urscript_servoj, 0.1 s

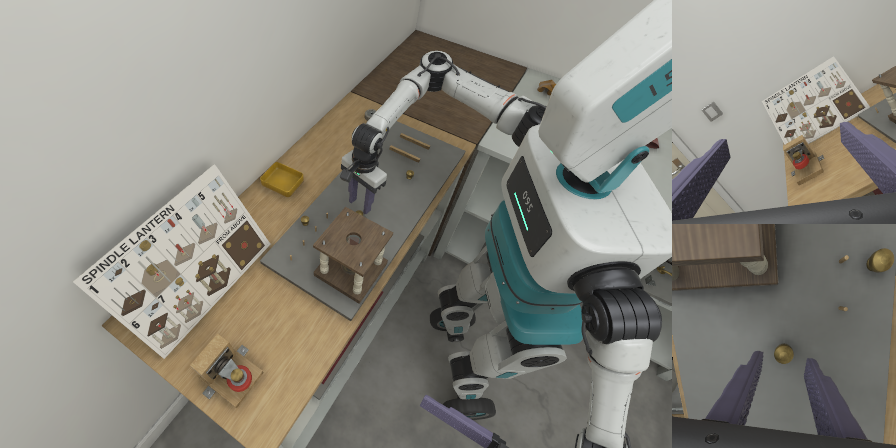R joints 94 48 -101 101 -89 82 9, 466 -230 91, 0 1 -100, 70 -71 0, 48. L joints -10 35 58 116 108 -75 114, 418 418 315, 83 -55 -7, -53 -75 -40, 128. Torso joints 395. Base. Camera 553 500 1012, -1 -58 -82, -100 0 2
servoj([1.6438, 0.8341, -1.7588, 1.7708, -1.5456, 1.4240, 0.1539]) # right
rq_move(158) # right
servoj([-0.1795, 0.6076, 1.0080, 2.0236, 1.8860, -1.3142, 1.9900]) # left
rq_move(0) # left
set_torso([0.395])
set_base([0.000, 0.000, 0.0000])

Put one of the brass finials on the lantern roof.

servoj([1.6247, 0.8249, -1.7688, 1.7660, -1.5673, 1.4096, 0.1350]) # right
servoj([-0.1793, 0.6070, 1.0078, 2.0227, 1.8864, -1.3146, 1.9887]) # left
set_base([0.000, 0.000, -0.0005])
